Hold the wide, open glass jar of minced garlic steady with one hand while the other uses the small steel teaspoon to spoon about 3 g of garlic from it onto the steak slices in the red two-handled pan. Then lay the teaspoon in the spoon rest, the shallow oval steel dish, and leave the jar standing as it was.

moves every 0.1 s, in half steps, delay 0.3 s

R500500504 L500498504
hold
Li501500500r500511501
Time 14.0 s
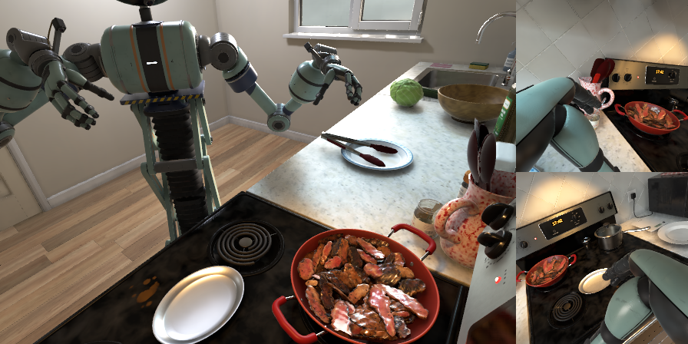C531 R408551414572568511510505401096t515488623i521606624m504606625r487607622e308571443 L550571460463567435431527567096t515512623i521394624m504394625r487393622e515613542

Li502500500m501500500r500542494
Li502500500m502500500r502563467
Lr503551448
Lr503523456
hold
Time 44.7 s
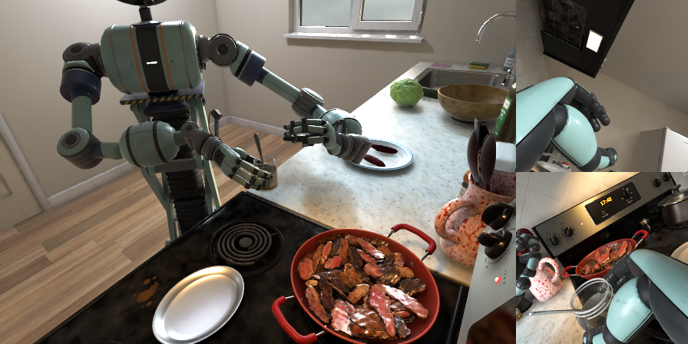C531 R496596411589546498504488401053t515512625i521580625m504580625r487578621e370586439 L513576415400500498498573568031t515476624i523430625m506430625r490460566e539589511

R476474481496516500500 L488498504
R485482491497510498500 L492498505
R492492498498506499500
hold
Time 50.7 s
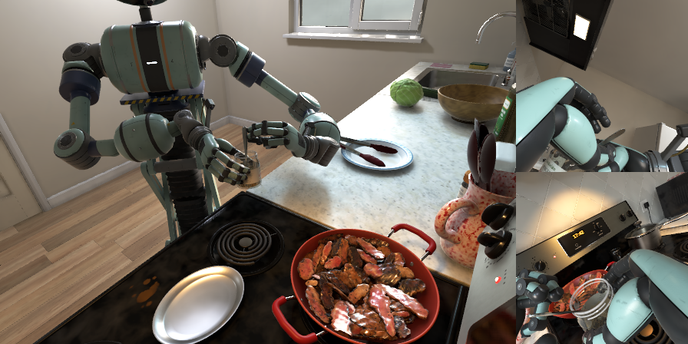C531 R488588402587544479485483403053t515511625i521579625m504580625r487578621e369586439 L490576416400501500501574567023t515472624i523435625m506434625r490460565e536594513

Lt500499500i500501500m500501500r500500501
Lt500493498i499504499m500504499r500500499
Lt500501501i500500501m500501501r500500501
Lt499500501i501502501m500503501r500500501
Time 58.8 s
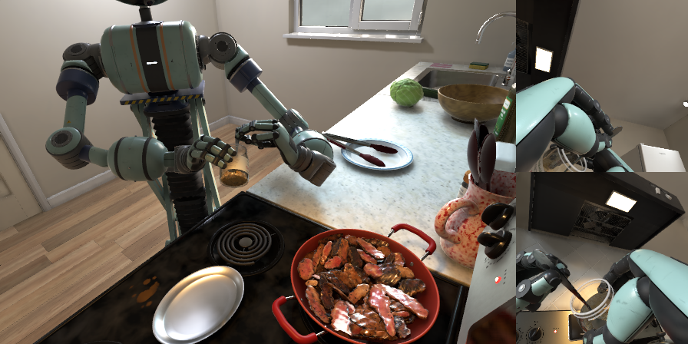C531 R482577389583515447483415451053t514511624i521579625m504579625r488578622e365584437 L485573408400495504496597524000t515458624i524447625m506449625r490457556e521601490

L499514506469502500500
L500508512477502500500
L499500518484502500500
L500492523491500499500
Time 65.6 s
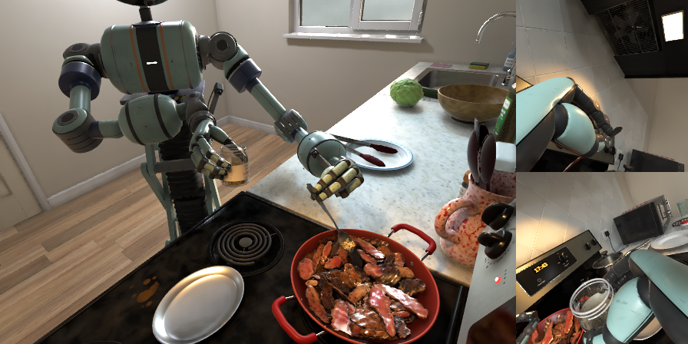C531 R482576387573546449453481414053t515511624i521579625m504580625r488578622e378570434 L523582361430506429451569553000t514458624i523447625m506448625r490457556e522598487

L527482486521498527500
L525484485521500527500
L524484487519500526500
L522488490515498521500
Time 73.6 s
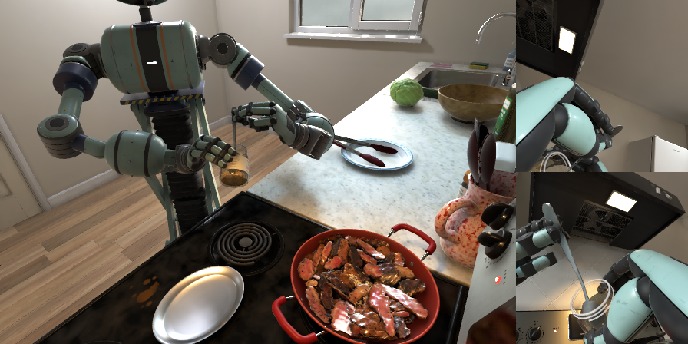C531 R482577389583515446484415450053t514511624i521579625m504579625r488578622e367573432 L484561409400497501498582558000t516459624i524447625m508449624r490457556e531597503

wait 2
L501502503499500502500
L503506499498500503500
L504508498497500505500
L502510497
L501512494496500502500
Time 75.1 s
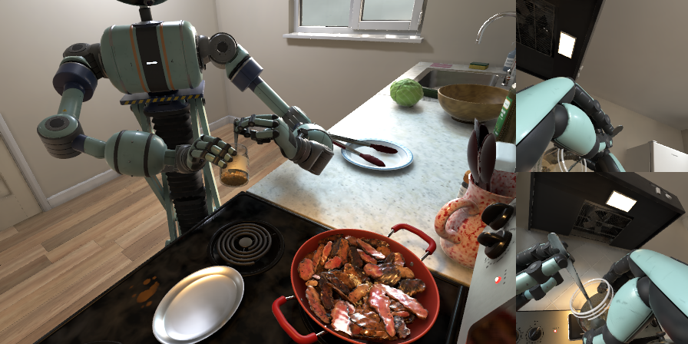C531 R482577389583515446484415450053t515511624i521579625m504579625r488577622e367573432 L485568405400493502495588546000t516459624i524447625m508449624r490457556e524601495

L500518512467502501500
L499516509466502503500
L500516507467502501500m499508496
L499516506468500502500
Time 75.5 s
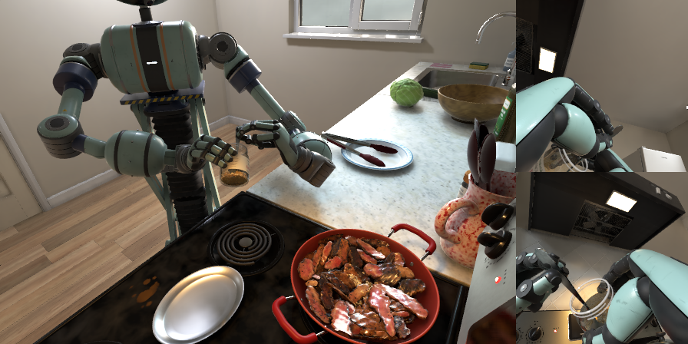C531 R482577389583515446484415450053t515511624i521579625m504579625r488577622e367573432 L485572407400493505494596527000t516459624i525447625m507449624r490457556e519602489

L499514506469500500500
L498510508474502501500
L499502513481502500500i497508497m498509495
L499496521488500500500
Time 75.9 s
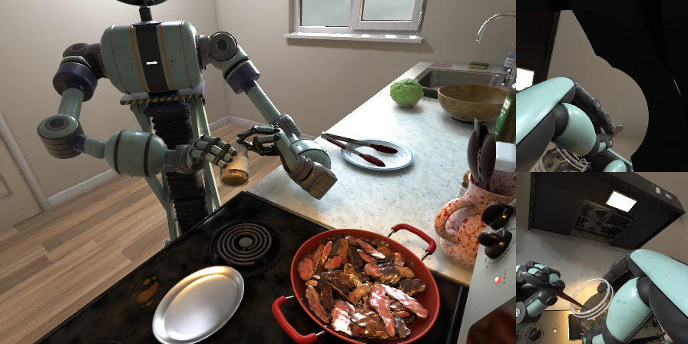C531 R482577389583515446484415450053t515511624i521579625m504579625r488577622e367573432 L486576408401492507493600503000t516459624i525447625m507449625r490457556e514601481

L500490528e490500489
L501486533497500501500i498510496m500507496
L501486538497500501500
L500484542
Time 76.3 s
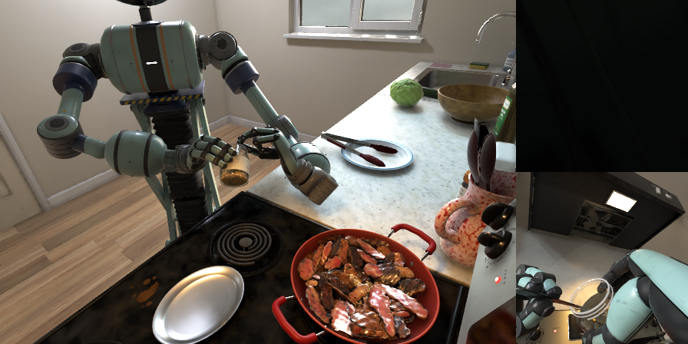C531 R482577389583515447484415450053t516511624i521579625m504579625r488577622e367573432 L485577410401494509493599491000t515458624i524446626m505449624r490457556e513602481

L502482548
L502482550
L502482550498500499500
L501480549
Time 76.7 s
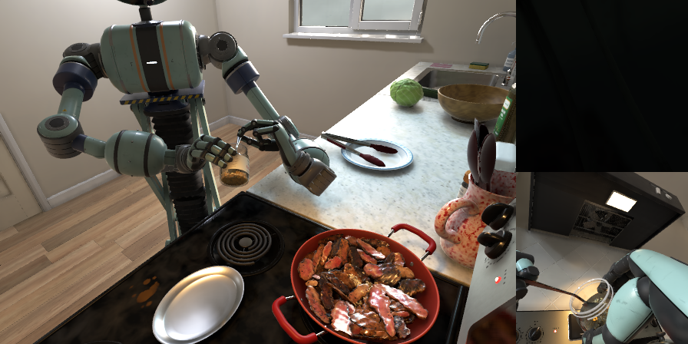C531 R482577389583515446484415450053t516511624i521579625m504579625r488577622e367573432 L486574418401494509493599489000t515458624i525447625m506449625r490457556e516605489

L501478545
L506486529499498502500
L513494513499494502500
R498496503503500499500 L521498503497490501500
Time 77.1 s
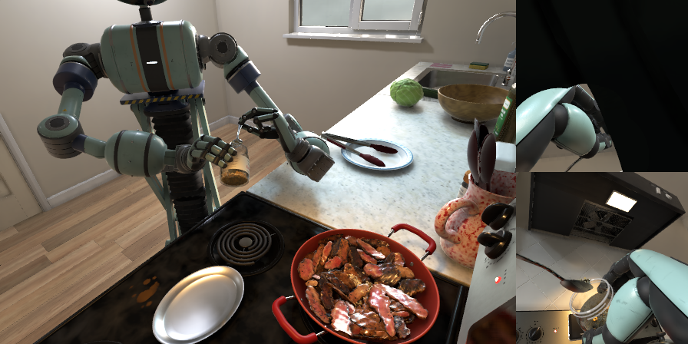C531 R482577389583515447484415450053t516511624i521579625m504579625r488577622e367573432 L486570429401494509493599489000t515458624i525447625m506449625r490457556e520606499

R498496503508502498500t500531494r500497500 L528498503497488501500
R501496503515504498500 L534498502497484501500
R501494505521504496500 L536498498498482499500
R500494504525506494500 L533500487498484499500
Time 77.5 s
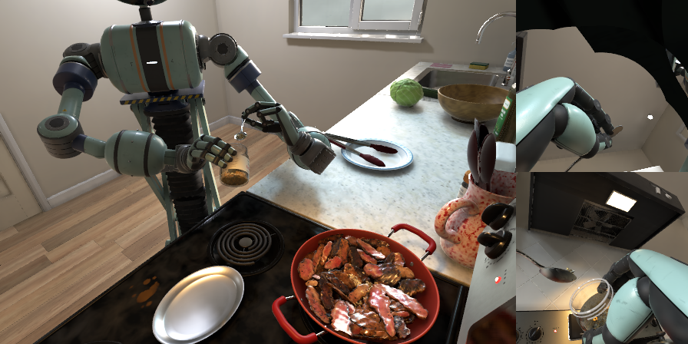C531 R482577389583516446483416448053t515511624i521579625m504579625r488577622e367573432 L491569429400494502494599487000t515458624i525447625m506449625r490457556e521606502

R499494502529508494500 L527502479498484499500
R500494500531506495500 L521504468499486497500
R498494499532506494500 L518504462500488496500
R497492501532508494500e513498501 L517504461500488496500
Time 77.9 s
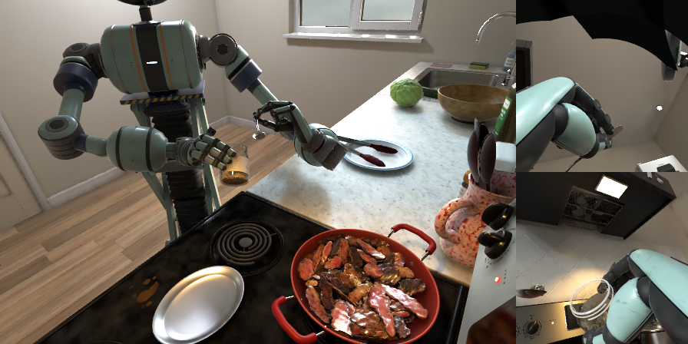C531 R482577389581522446478426436053t515511624i521579625m504579625r488577622e368575433 L497570426401494491496599486000t515458624i525447625m506449625r490457556e523604502

R499492502531508495500e514494499 L514506462499488497500
R500492500529508494500e513494501 L512506468499488497500
R500494500531508495500e513494501 L509504473499490497500
R499494502531506495500 L507500481499492497500
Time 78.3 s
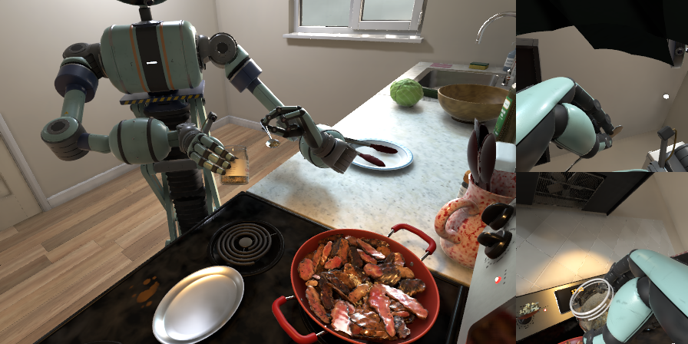C531 R482576388580533449471447421053t515511624i521579625m504579625r488578622e369574433 L502571416402497481500599485000t515458624i525447625m506449625r490457556e523602496

R499494502529506494500e512484496 L503500488501496498500
R499494502526506495500e511468490 L502498497
R499492502524506496500e509462489 L499498502500498500500
R499494502518504497500e505468491 L500498504
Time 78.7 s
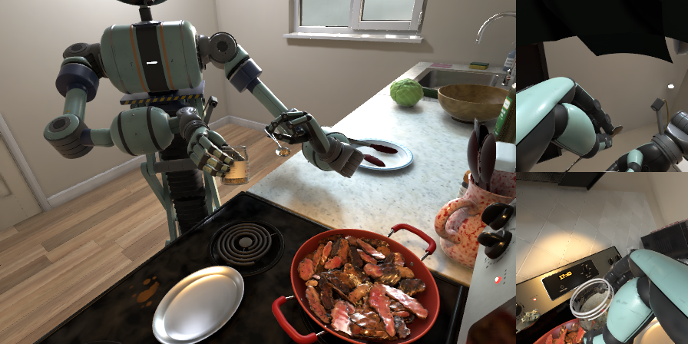C531 R482576387579541454465467412053t515511624i521579625m504579625r488578622e372573433 L504572410403499476502599486000t515458624i525447625m506449625r490457556e523600492

R501494503513502498500
Re504490498
Rt502531494
hold
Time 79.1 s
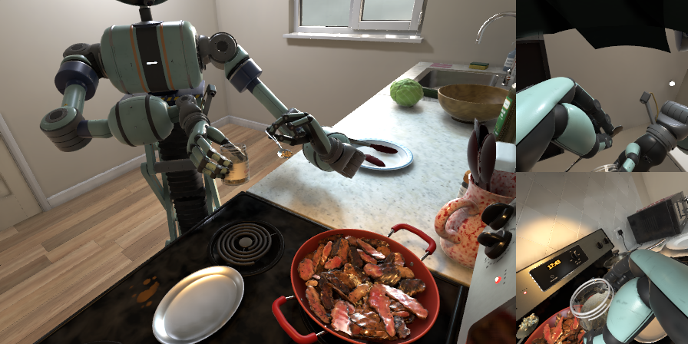C531 R482576387578545457462480410053t515511624i521579625m504579625r488578622e373566431 L504572410403499475503599486000t515458624i525447625m506449625r490457556e523600492

R498498503
R498498503 Li497511496m499508496
hold
hold
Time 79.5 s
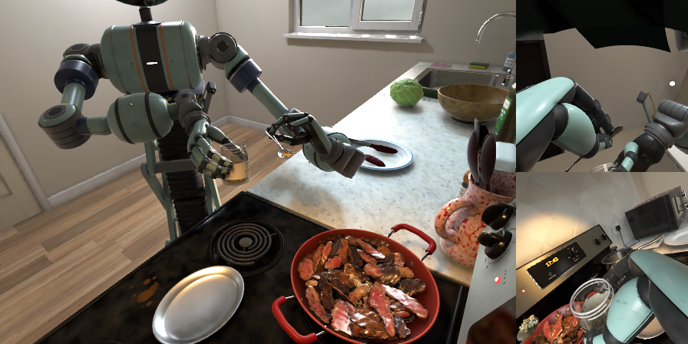C531 R482575387578545457462481410053t515511624i521579625m504579625r488578622e373565431 L504572410403499475502599486000t515458624i525447625m506449625r490457556e523600492

R498500503
hold
hold
hold
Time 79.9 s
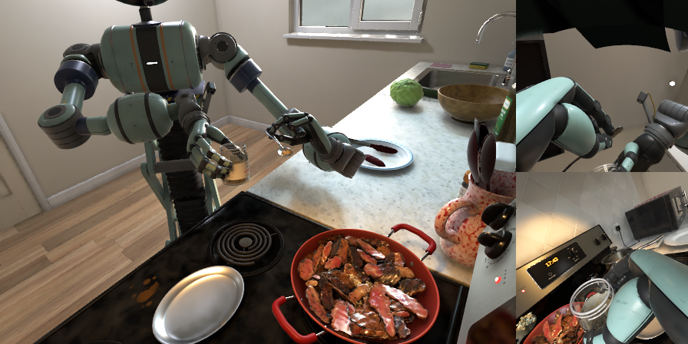C531 R482575387578545457462481410053t515511624i521579625m504579625r488578622e373566431 L504572410403499475503599486000t515459624i525448625m505449625r490457556e523600492

L500500496501496498500
L502504485502490497500
L506508471501484494500
L509512459502480492500
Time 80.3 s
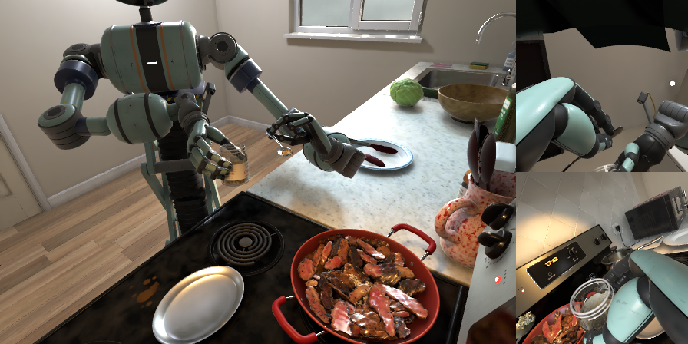C531 R482576387578545457462481410053t515511624i521579625m504579625r488578622e373566431 L504573409403500474503599486000t515459624i525448625m505449625r490457556e523600491

R502500508502496501500 L511514446504474493500
R504504512503490499500 L511520439504470493500
R508508519504484500500 L513524436506470494500
R511514525506478501500 L513526436508470495500
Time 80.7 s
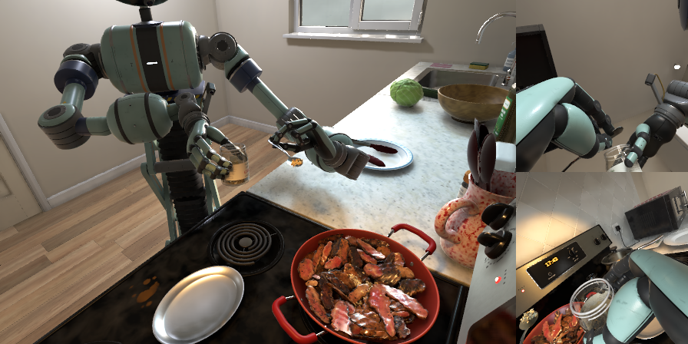C531 R482576387579546459463482409053t515511624i521579625m504579625r488578622e372566431 L506576399408505461509599490000t515459624i525448625m505449625r490457556e523598488

R514518532506472501500e477498495 L514530434509468496500
R515520533506466501500 L513532436508470498500
R517520534508464502500 L513528440509472501500
R518522536508464502500 L511524446511476504500
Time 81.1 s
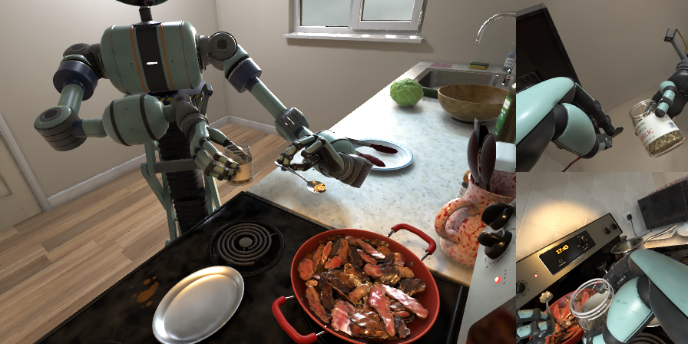C531 R485580393584548476481486403053t515511624i521579625m504579625r488578622e369566430 L511583381421511440515599499000t515459624i525448625m505449625r490457556e521596482

R518522536508466502500 L510514460515482509500
R518522536508466502500e494484494 L509504473520486514500i496511495m500507496
R518522539508464502500t503531494i499484497r501496499 L508498486521490520500
R519522537508466502500 L508492495522496525500
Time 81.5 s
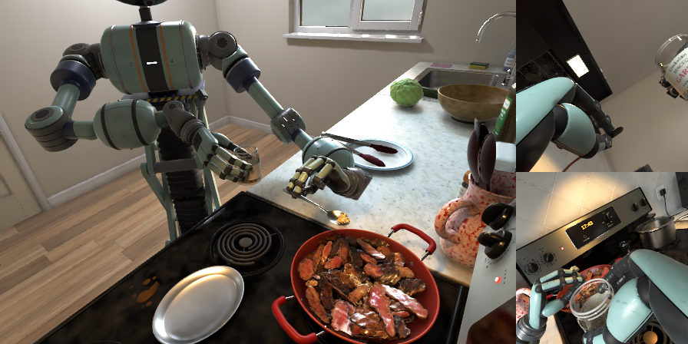C531 R489585400586550499504491400053t515511624i521579625m504579625r488578622e364566429 L514588369429513431511599508000t515459624i525448625m505448625r490457556e517594476

R520524540506470501500 L507488497523498528500
R523528544505474503500 L508486498523498528500e487498487
R524532549503480502500 L508488498523498528500
R525536552502488501500 L509486496523500528500
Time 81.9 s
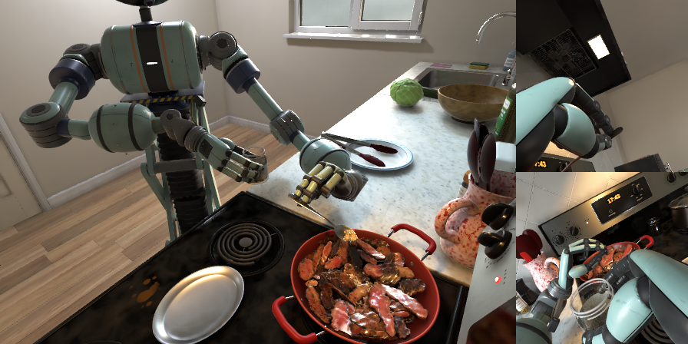C531 R494591410582551525530498405053t516511624i521579625m504579625r488577621e364563428 L516588365429513431491596528000t515459624i524448625m505448625r490457556e517596478

R526546558502494501500 L513484494523500528500
R527546560 L516480493523498528500
R527546560 L517482491523498528500
R527546560e531556530 L518482490523498528500
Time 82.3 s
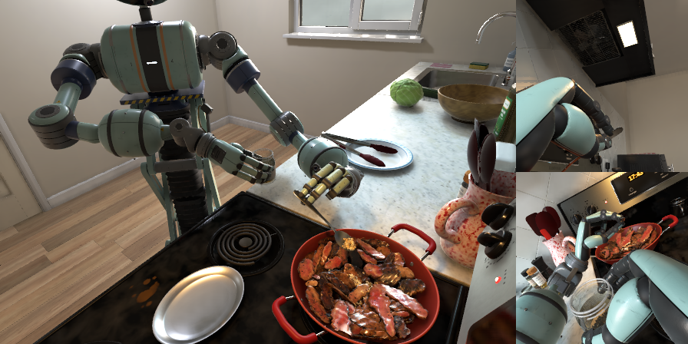C531 R499599419580551532538499407053t516511624i521579625m504579625r488577621e369567430 L518585364427510433474587542000t515459624i524448625m505448625r490457556e518598481

R524546554t500532494r500497500e526550530 L521480489523500528500
R520544547e526542527 L522482487525500529500
R514540534e521534524 L525482485525498529500
R509536524 L525482482523498528500
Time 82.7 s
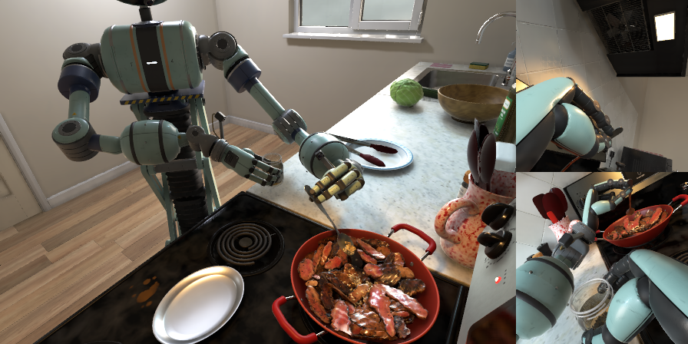C531 R505610432580551532538499407053t516511624i521579625m504579625r488577622e375580437 L523582360425506434455568558000t515459624i524448625m505448625r490457556e521596483

R503528514 L526480483521498527500
R501522510 L524484484521500527500
R499514506 L524486487521500524500
R500508504501500503500 L521486489518498520500
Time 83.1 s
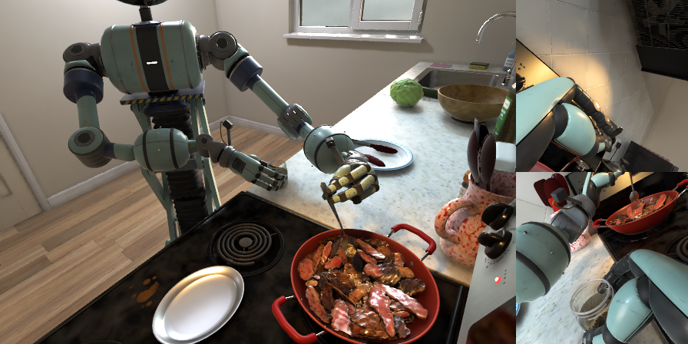C531 R507616436580551532538499408053t515511624i521579625m504579625r488577622e377587442 L528579355425502434444549566000t515459624i524448625m505448625r490457556e525591482

L515488495514498515500
L508492498510500511500
L505494503
hold
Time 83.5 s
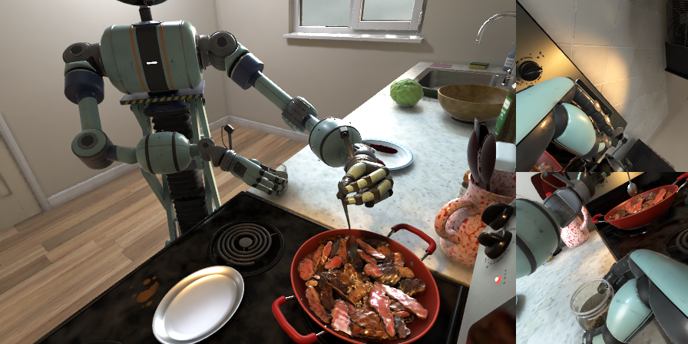C531 R507619436579552533538500407053t515511624i521579625m504579625r488577622e378588443 L532576352425499434437531572000t514459624i524448625m505448625r490457556e528585481

hold
L499496506
hold
hold
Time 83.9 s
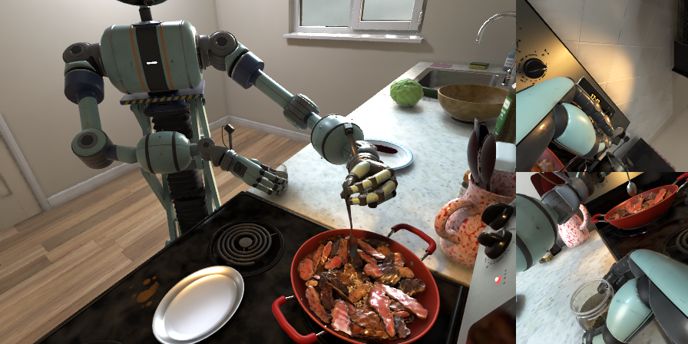C531 R507619436579552533538500407053t515511624i521579625m504579625r488577622e378588443 L533576351424499434437528572000t514459624i524448625m505448625r490457556e529584480

hold
hold
hold
hold
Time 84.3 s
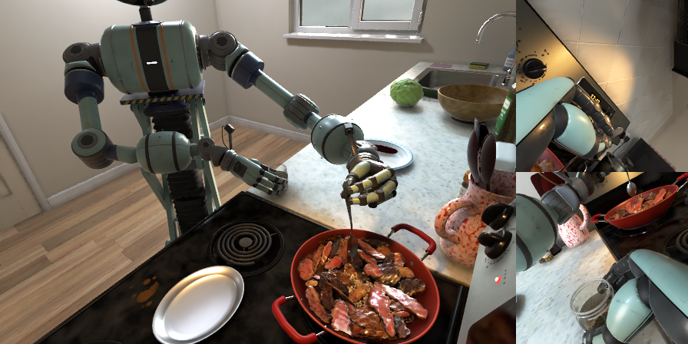C531 R507619436579552533538500407053t515511624i521579625m504579625r488577622e378588443 L533576351424499434437528572000t514459624i524448625m505448625r490457556e529584480

Lt502481492i497512494
hold
hold
hold
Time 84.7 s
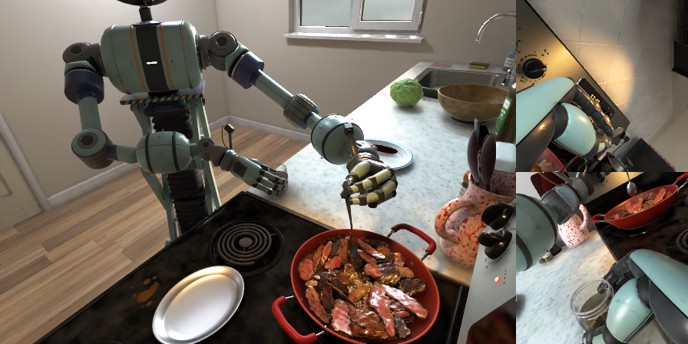C531 R507619436579552533538500407053t515511624i521579625m504579625r488577622e378588443 L533576351424499434437528572000t514459624i524449625m505448625r490457556e529584480

hold
hold
hold
hold
